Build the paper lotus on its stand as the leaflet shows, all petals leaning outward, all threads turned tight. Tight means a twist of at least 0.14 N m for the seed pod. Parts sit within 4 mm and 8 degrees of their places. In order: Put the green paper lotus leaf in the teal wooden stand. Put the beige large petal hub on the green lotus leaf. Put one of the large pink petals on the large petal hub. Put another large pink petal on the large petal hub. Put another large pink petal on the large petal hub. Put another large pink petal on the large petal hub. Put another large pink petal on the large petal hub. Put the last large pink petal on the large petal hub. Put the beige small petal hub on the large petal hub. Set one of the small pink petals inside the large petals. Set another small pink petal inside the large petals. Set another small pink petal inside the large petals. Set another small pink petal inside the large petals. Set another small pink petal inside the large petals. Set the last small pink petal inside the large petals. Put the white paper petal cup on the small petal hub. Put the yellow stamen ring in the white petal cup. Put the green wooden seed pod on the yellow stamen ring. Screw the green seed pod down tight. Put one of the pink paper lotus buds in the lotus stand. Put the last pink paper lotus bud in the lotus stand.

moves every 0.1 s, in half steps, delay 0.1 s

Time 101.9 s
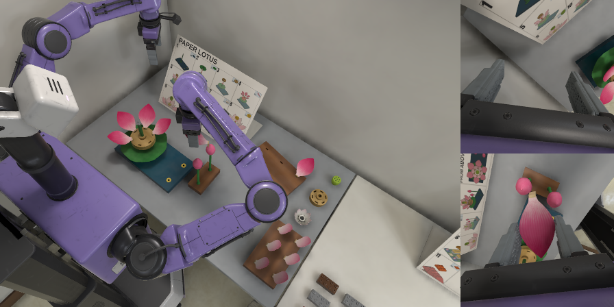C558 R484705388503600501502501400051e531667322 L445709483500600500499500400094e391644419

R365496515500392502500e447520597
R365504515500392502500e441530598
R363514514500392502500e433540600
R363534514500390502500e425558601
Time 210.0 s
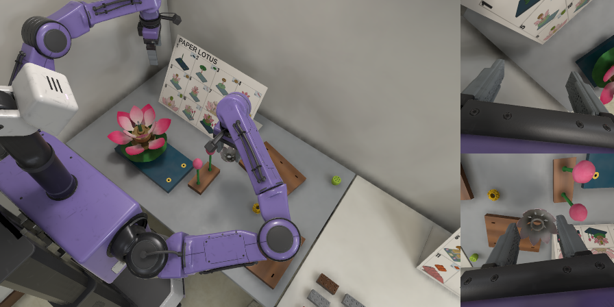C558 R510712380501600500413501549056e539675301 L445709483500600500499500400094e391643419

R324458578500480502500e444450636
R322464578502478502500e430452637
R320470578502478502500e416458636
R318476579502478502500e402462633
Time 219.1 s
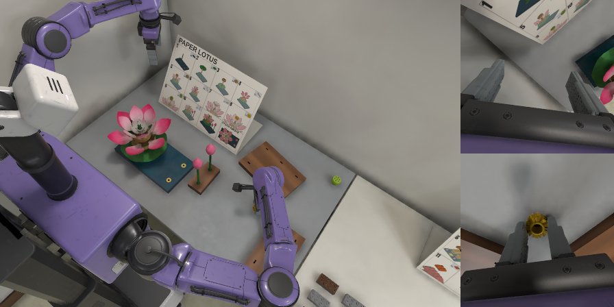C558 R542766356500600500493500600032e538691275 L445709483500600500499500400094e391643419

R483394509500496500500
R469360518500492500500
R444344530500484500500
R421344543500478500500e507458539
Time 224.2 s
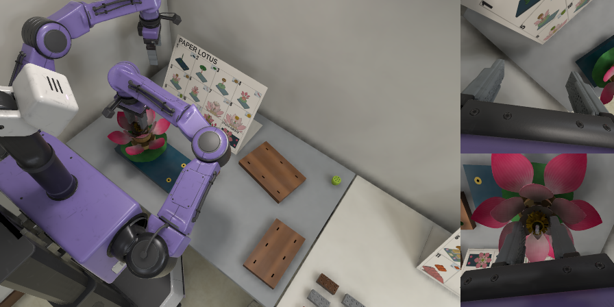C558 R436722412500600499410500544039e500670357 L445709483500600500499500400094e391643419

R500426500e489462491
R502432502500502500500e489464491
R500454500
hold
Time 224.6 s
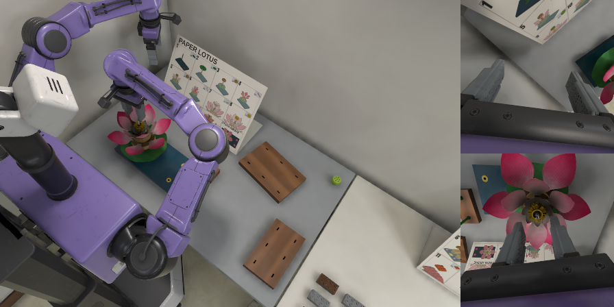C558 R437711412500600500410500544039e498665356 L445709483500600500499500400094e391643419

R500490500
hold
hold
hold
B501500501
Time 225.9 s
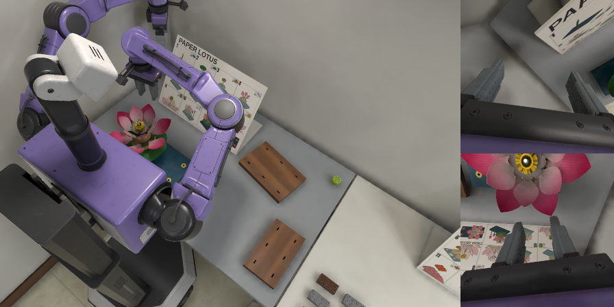C558 R445709434500600499408500539039e509663380 L449710505500600499505499400094e399643437

L499492490
hold
hold
hold
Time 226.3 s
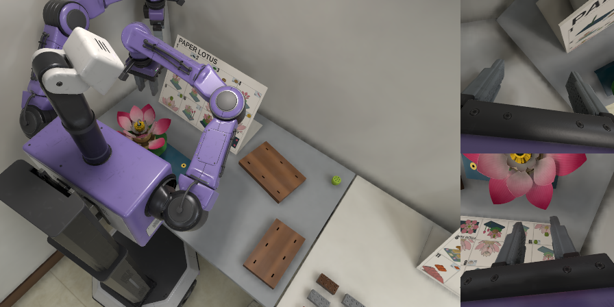C558 R444708436500600500407500537039e509663385 L446709507500600500508500400094e399643440

hold
hold
hold
hold
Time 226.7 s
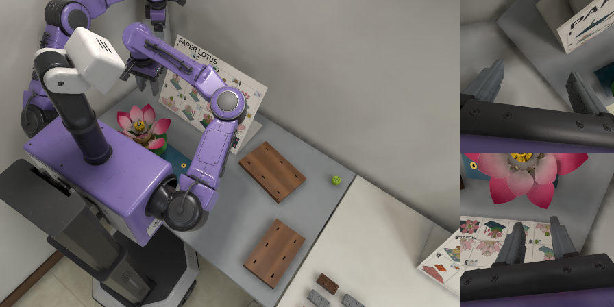C558 R445709437500600499407500537039e510663385 L447709508500600499507500400094e399643440

hold
hold
hold
hold
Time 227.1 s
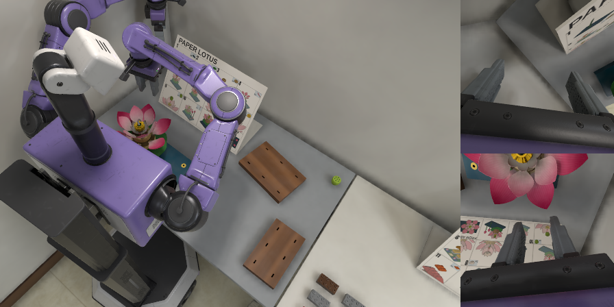C558 R445709437500600500407500537039e510663384 L447709507500600500507500400094e399643440

R527506490 B500500500
R559514482
R606526469500502500500e597520457
R641532458e623532438
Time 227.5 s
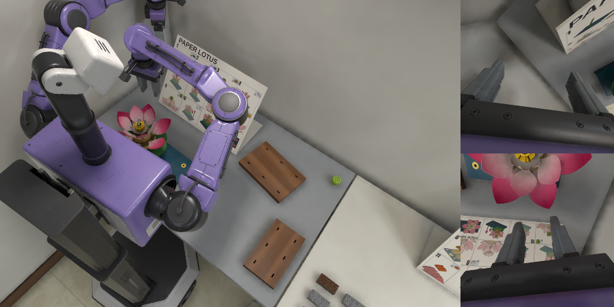C558 R447709436500600500407500537039e512663383 L447709507500600500507500400094e399643440

R664538451e634540421
R674542446500502500500e631546407
R676544446e622548394
R678544444498502498505e610550385
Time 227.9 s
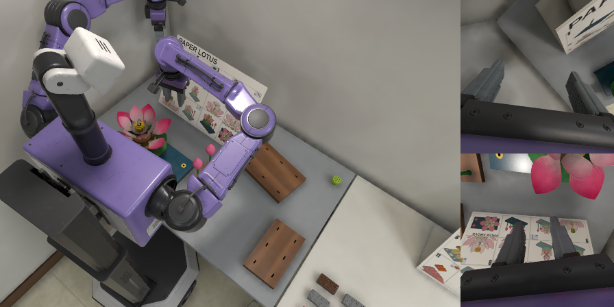C558 R470715429500600500408499538039e532669373 L448709507500600500507500400094e399643440

R678544444498502498500e597550378
R680544445e583552376
R680546445498504498500e569554375
R680546445e555550376
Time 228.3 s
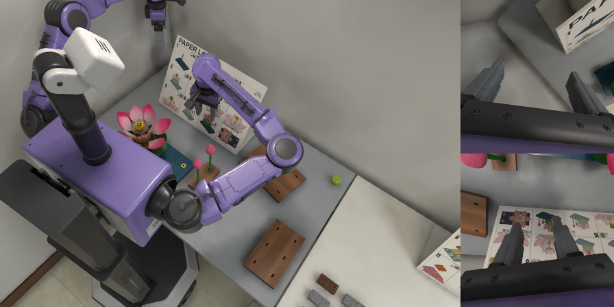C558 R497721421500600500408499539044e548677355 L447709507500600500507500400094e399643440

R680546445e543546377
R680546446e530540386
R678546446498502500500e522540391
R678548446e513534405
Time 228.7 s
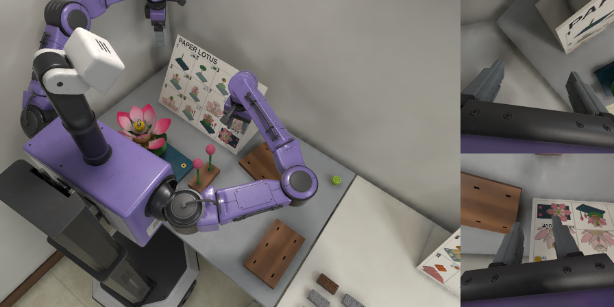C558 R524728413500600500408500540044e556684336 L447709507500600500507500400094e399643440

R678548444500504498500e508532412
R678550444e503526426
R680550445e498524442
R678550444500502498500e497522456
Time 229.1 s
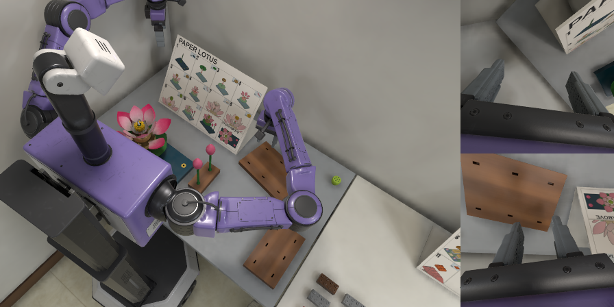C558 R552736405499600500409499542044e558689322 L447709507500600500507500400094e399644440

R678550446e498520472
R678552444498502498500e499516488
R678554446e500518506
R676558446500502498500e501518520
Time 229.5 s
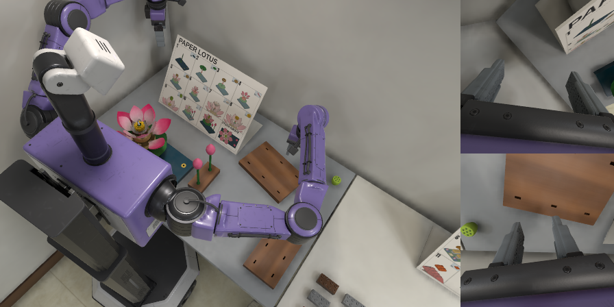C558 R579744397499600500409499542044e557693316 L447709507500600500507500400094e399643440

R672562448500502498500e499520536
R664564449e500524556
R635564457500502498500
R602558469
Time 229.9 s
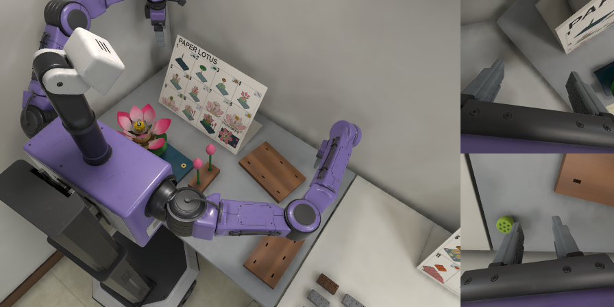C558 R606753389499600500410499543044e557696321 L447709507500600500507500400094e399643440

R562542480
hold
hold
hold
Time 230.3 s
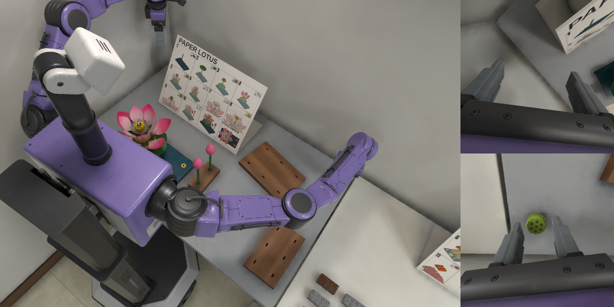C558 R619760385499600500410499544044e557698329 L448709507500600500507500400094e399643440

hold
hold
hold
R502514506
R501528508
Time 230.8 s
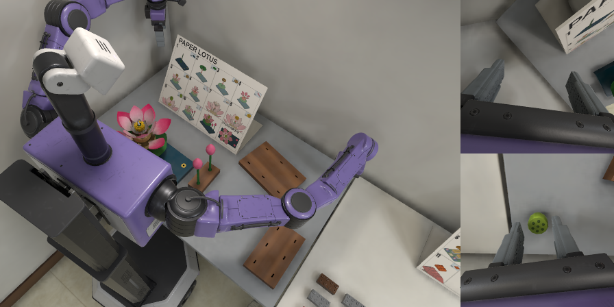C558 R619760385500600500410500544044e557698329 L447709507500600500507500400094e399643440

R501540508
R502542504
R502530502
R500518500
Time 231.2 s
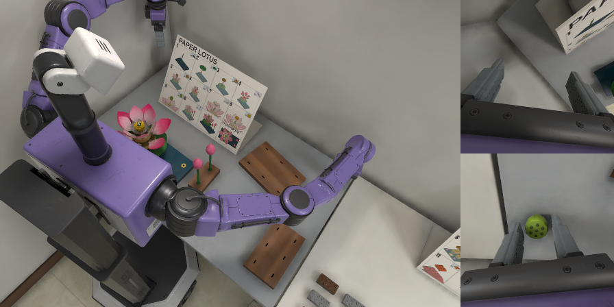C558 R619766386500600500410500544044e556700331 L447709507500600500507500400094e399643440

hold
hold
hold
R500500500500500500494
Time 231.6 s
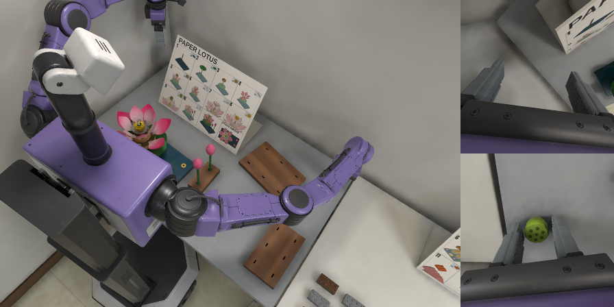C558 R619768386500600500410500544044e556701332 L447709507500600500507500400094e399643440

hold
R500498500500500500494
hold
R500498500500500500494
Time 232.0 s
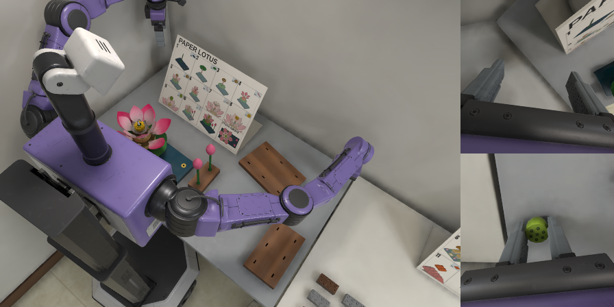C558 R619768386500600500410500544032e556701332 L447709507500600500507500400094e399643440

hold
hold
R500500500
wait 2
R496478500
R488454501500494500500
R457430507500474500500
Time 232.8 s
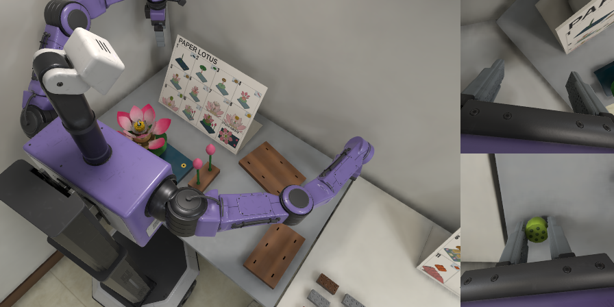C558 R619767386500600500410500544032e556701332 L447709507500600500507500400094e399643440

R419418512500450500500e509476426
R378416518500426500500e504478408
R352416520500410502500e500480414
R336420523498400502500e497478428
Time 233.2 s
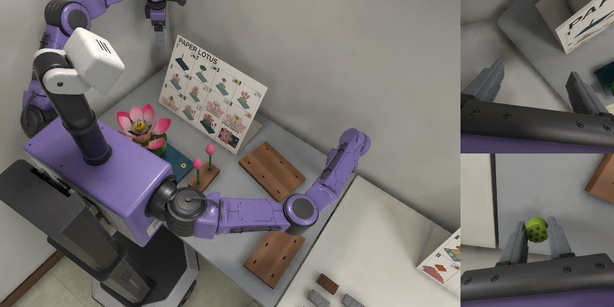C558 R610756388501600500403501525032e557697322 L447709507500600500507500400094e399644440

R326426524498394502500e496482446
R322430524498390502500
R322434524498390502500
R322436526498390502500
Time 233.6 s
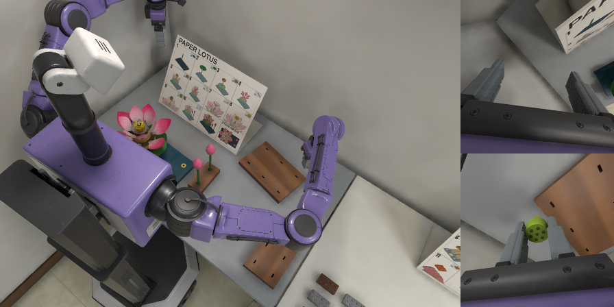C558 R585744391501600500404501472032e557694312 L447709507500600500507500400094e399643440

R320438525498390502500
R320440525498388502500e504490526
R320442525498388502500e505492540
R320444525500390502500e504496560
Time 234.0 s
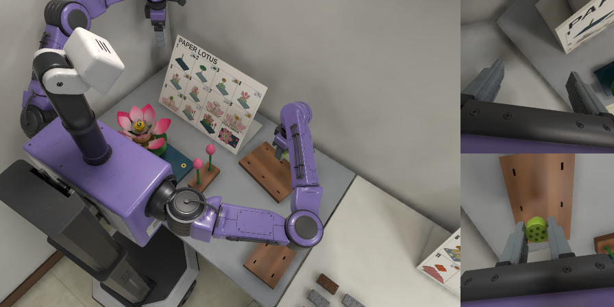C558 R558735395501600500435501424032e557691312 L447709507500600500507500400094e399643440

R320446525500390502500
R320448525500390502500
R320448525498388502500e494484610
R320450525498388500500e487480621
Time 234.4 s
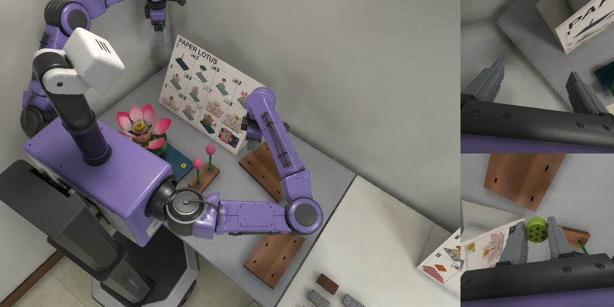C558 R531726399501600500488500401032e558690322 L447709507500600500507500400094e399643440

R320452525500390500500e477480633
R322454526500390500500e464482642
R322456526500390502500e450482647
R320456525500390502500e431482654
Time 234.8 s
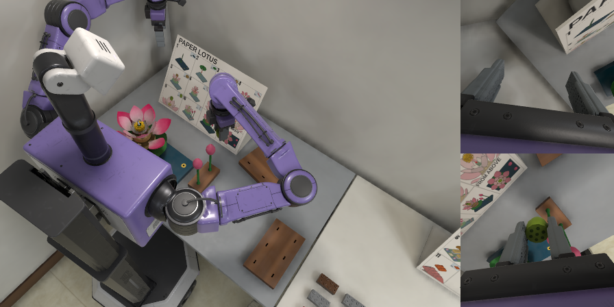C558 R503719403501600500545500411032e555687341 L447709507500600500507500400094e399643440

R320458525500390502500e415486652
R320462525500390502500e397490649
R320466525500390502500
R320472523500390502500e371488627
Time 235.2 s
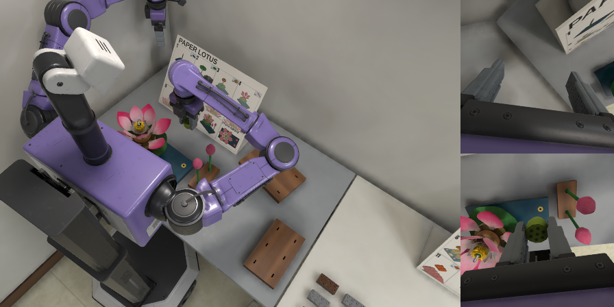C558 R476712407501600500587499450032e543684364 L447709507500600500507500400094e399643440

R322478524500392502500e362490613
R336492521500400502500e367492591
R358508518502414502500
R399528513502440502500
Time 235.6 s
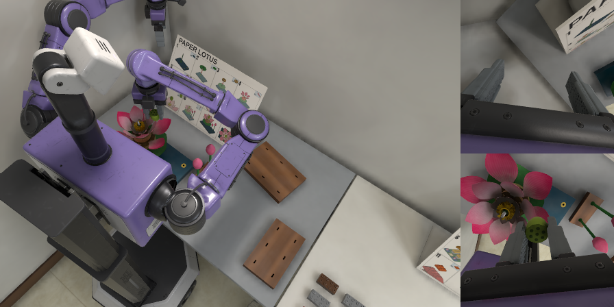C558 R450709410501600499600499505032e523682383 L447709507500600500507500400094e399643440

R439540508502464502500
R474536504
hold
hold
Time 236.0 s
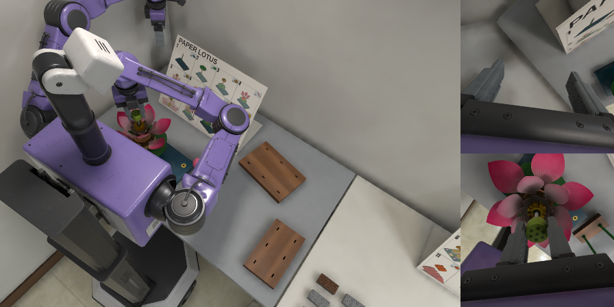C558 R437713412500600500595500531032e513686389 L447709507500600500507500400094e399644440

R498504500
hold
hold
hold
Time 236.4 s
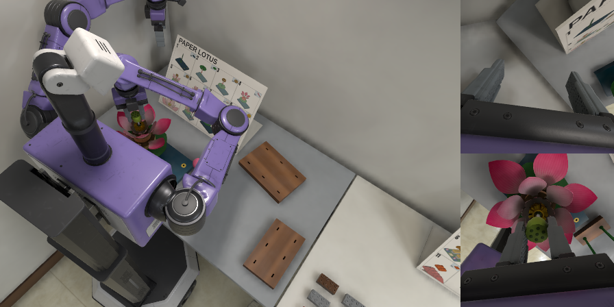C558 R436715412500600500595500532032e512688389 L447709507500600500507500400094e399644440

hold
R502510502
R504520502
R504532502
R502538500
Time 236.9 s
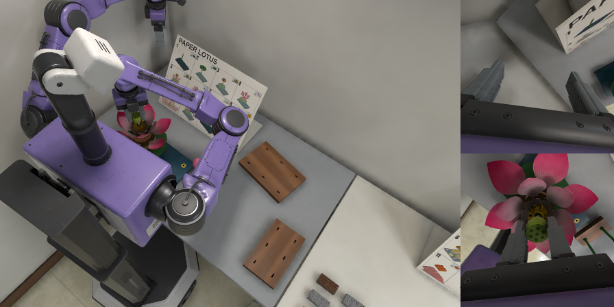C558 R437716412500600500595500532032e512689389 L447709507500600500507500400094e399644440

R500530500
hold
hold
hold
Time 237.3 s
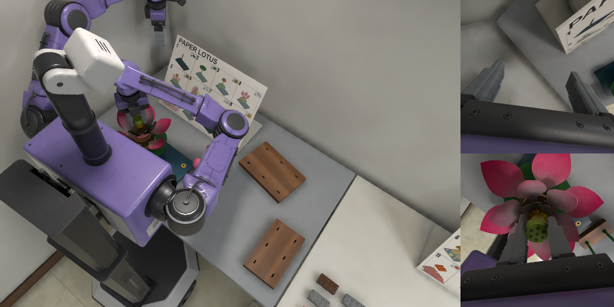C558 R437721412500600500595500532032e513692389 L447709507500600500507500400094e399644440

hold
R500502500500526500500e500494500
R500502500500558500500
R500502500500598500500e510454495
R500502500500628500500
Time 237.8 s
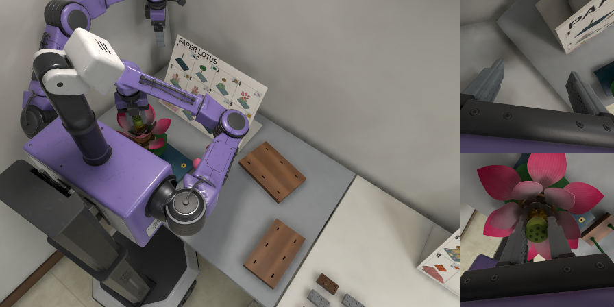C558 R437721412500600500599500517032e513692389 L447709507500600500507500400094e399644440

R500502500498646500500e513426489
R500502500498654500500
R500502500500656500500e509420483
R500502500500658500500
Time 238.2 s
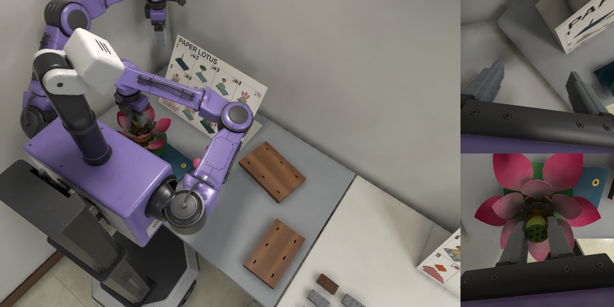C558 R437721412500600500584500445032e515681387 L447709507500600500507500400094e399644440

R500502500500658500500e502420478
R500502500500658500500
R502502500500658500500e492420473
R502502498500652500500
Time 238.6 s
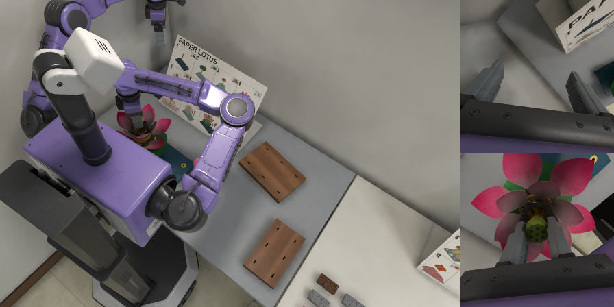C558 R437721412500600500515500401032e516668384 L447709507500600500507500400094e399643440

R502502498500626500500
R502502498500596500500e487450479
R502502498500570500500
R502502498500558500500
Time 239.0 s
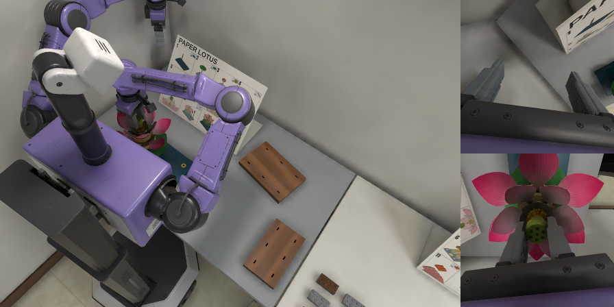C558 R437721412500600500451500413032e514657380 L447709507500600500507500400094e399644440

R502502498500554500500
R502502498500558500500e489472487
R500502498498582500500
R500502498498612500500e474448474
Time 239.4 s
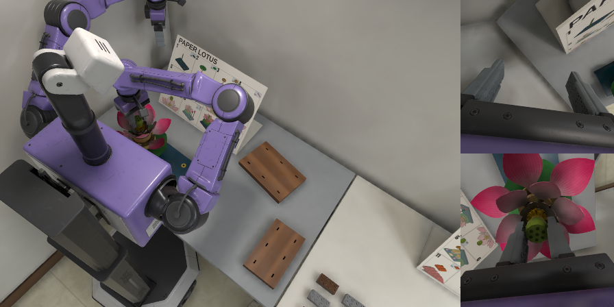C558 R437721413500600500426500432032e512652377 L447709507500600500507500400094e399644440

R500502498498638500500
R500502498500650500500e457430459
R500502498500656500500
R500502498500654500500e445436454
